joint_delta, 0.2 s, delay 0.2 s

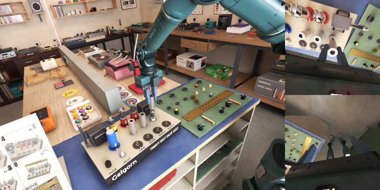R joints 102 12 -85 79 -80 99 -112, 481 -10 324, 0 0 -100, 0 -100 0, 110. L joints 39 133 -89 101 123 -49 8, 81 646 174, 0 0 -100, 79 -61 0, 27. Torso joints 501. Base. Camera -475 520 542, 82 24 -52, 21 -97 -12

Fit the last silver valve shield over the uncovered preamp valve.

R500499500499500500500500 L502488489497494512501489 B500500500
